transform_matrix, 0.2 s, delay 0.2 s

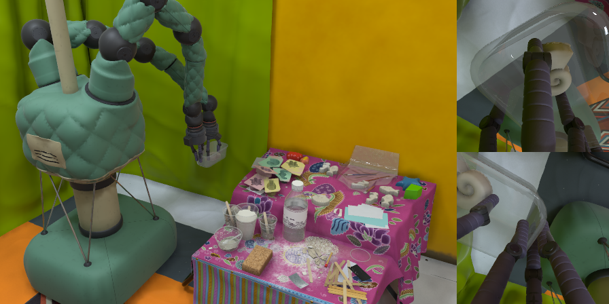R 378 -243 126, 12 -2 -99, -62 -78 -6, 12. L 476 -237 101, 0 0 -100, -16 -99 0, 67. Camera -949 -1107 948, 79 43 -45, 47 -88 -1
right matrix: 0.773 -0.622 0.123 0.378 -0.625 -0.780 -0.019 -0.243 0.108 -0.062 -0.992 0.126; gripper: 0.012
left matrix: 0.988 -0.156 -0.002 0.476 -0.156 -0.988 0.005 -0.237 -0.003 -0.005 -1.000 0.101; gripper: 0.067

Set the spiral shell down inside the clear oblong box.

right matrix: 0.773 -0.622 0.124 0.378 -0.625 -0.780 -0.019 -0.243 0.109 -0.063 -0.992 0.126; gripper: 0.000
left matrix: 0.987 -0.158 0.000 0.476 -0.158 -0.987 0.005 -0.236 -0.001 -0.005 -1.000 0.105; gripper: 0.081
